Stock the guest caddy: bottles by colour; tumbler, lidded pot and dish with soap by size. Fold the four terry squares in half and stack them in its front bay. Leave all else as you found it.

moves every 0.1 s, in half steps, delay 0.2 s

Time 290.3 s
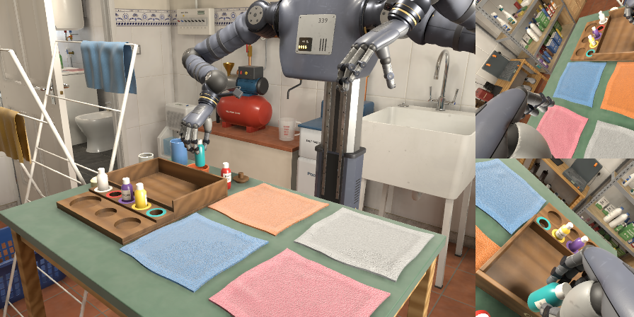C518 R469589551500600500440500420024t515527624i522566625m504567625r487561622l472563609e457531648 L570529472500600500598500518096t515512623i521394624m504394625r487393622l472396602e667510484

R462504417498486501500
R462506417500484500500
R464506416500484500500
R461506415498484501500
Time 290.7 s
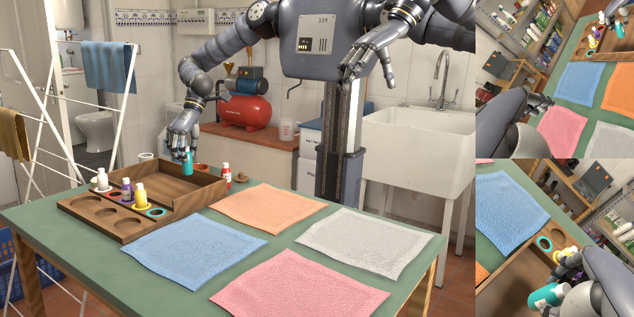C518 R461590533500600500450500414024t515527624i522566625m504567625r487561622l472563609e455537634 L570529472500600500598500518096t515512623i521394624m504394625r487393622l472396602e667510484

R462506417498484501500
R462506419498484501500
R465510422498486501500
R470518433498492501500
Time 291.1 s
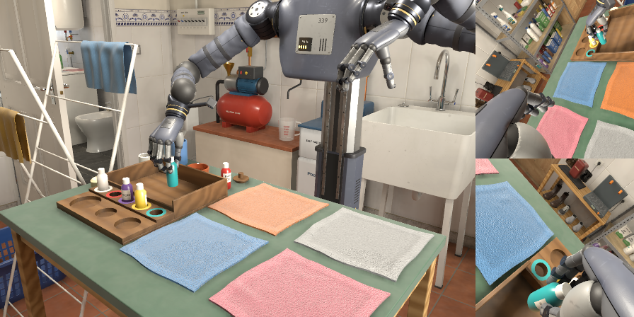C518 R452591514501600500461501408024t515527624i522566625m504567625r487561622l472563609e454540617 L569529472500600500598500518096t515512623i521394624m504394625r487393622l472396602e667510484

R476524448501496502500
R486528469
R494528483498500501500
R497522495
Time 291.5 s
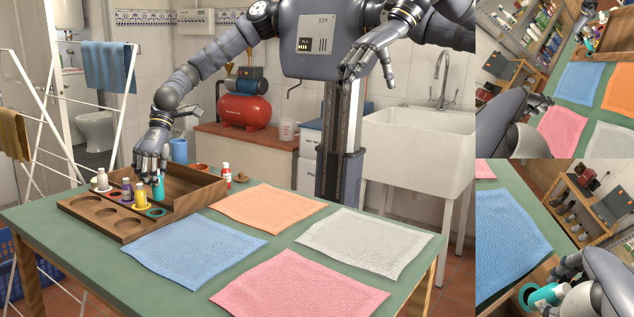C518 R446595499500600501468501405024t515527624i522566625m504567625r487561622l472563609e455541602 L569529472500600500598500518096t515512623i521394624m504394625r487393622l472396602e667510484

R498514501
R500506500
hold
hold
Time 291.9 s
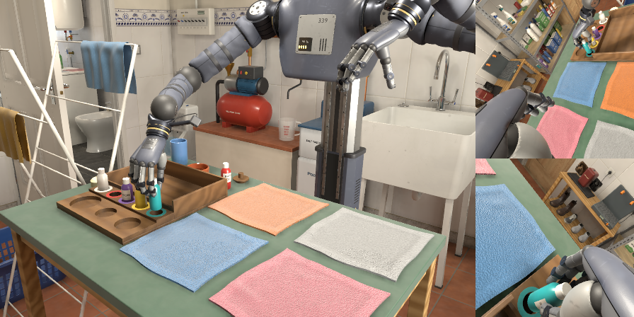C518 R445600497500600500468500405024t515527624i522566625m504567625r487561622l472563609e457543600 L570529472500600500598500518096t515512623i521394624m504394625r487393622l472396602e667510484

hold
R499502502
R499506502
R500510500
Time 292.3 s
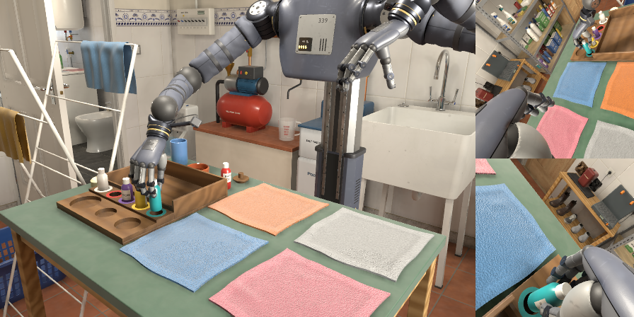C518 R445601497500600500468500405024t515527624i522566625m504567625r487561622l472563609e457543600 L570529472500600500598500518096t515512623i521394624m504394625r487393622l472396602e667510484

R502514499e499500496
R500518500
R498518501
R500518500
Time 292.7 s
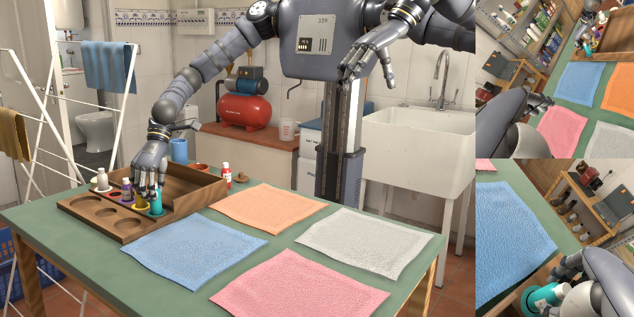C518 R445603497500600500468500405024t515527624i522566625m504567625r487561622l472563609e457543599 L569529472500600500598500518096t515512623i521394624m504394625r487393622l472396602e667510484

R500516500
R500512500
R500508500
hold
